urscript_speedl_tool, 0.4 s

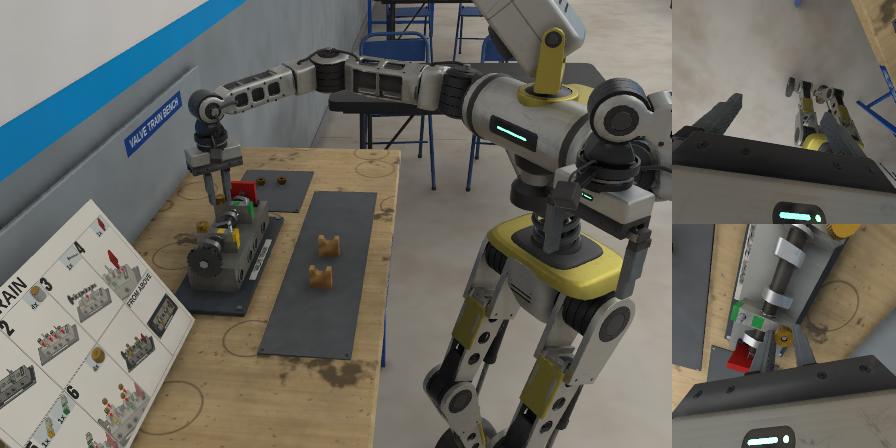R -280 618 1194, 0 100 0, -87 0 -49, 24. L 308 453 653, 0 100 0, -46 0 89, 110. Base. Camera 745, -2 50 86, 100 4 0

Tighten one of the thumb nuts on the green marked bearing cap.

speedl(in_tool([-0.002, 0.000, 0.000, 0.01, 0.00, 1.42]), a=5) # right
rq_move(222) # right
speedl(in_tool([0.000, 0.000, 0.000, 0.00, 0.00, 0.00]), a=5) # left
rq_move(0) # left
set_base([0.000, 0.000, 0.000])
